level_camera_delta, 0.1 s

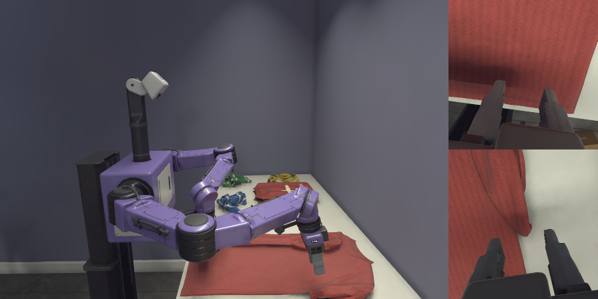R 261 533 796, 20 98 1, -4 2 -100, 47. L -80 557 929, 0 100 2, -7 2 -100, 41. Base. Camera 1456, -1 21 98, 100 3 0

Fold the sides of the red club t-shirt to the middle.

R538530498501506495500 L474519449499501500500 B500500500
